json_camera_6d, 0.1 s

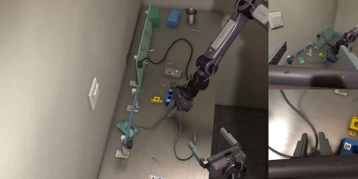R 153 99 1877, -54 64 55, -24 -74 62, 22. L 232 156 1354, -45 -62 64, 89 -33 31, 110. Camera 2381, -7 -63 -77
{"right": {"position": [0.153, 0.099, 1.877], "rotation": [-0.806, -0.204, -0.556, -0.243, -0.742, 0.625], "gripper": 0.022}, "left": {"position": [0.232, 0.156, 1.354], "rotation": [-0.016, -0.710, -0.704, 0.892, -0.328, 0.311], "gripper": 0.110}}

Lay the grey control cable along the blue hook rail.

{"right": {"position": [0.154, 0.100, 1.881], "rotation": [-0.811, -0.237, -0.535, -0.192, -0.756, 0.626], "gripper": 0.022}, "left": {"position": [0.232, 0.156, 1.354], "rotation": [-0.015, -0.710, -0.704, 0.892, -0.328, 0.311], "gripper": 0.110}}
